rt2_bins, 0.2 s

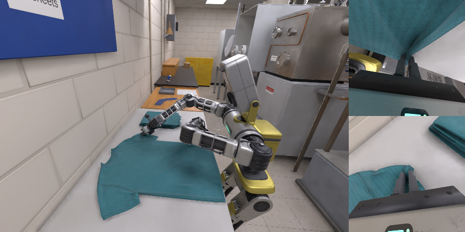R 654 -291 868, 59 -36 -73, -52 -86 0, 11. L 166 -201 868, -45 -13 -88, 27 -96 0, 11. Base. Camera 365 760 1501, 4 -91 -41, -100 -6 4

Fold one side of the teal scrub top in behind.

0 129 130 128 129 128 128 239 128 131 127 128 128 128 239 128 128 128
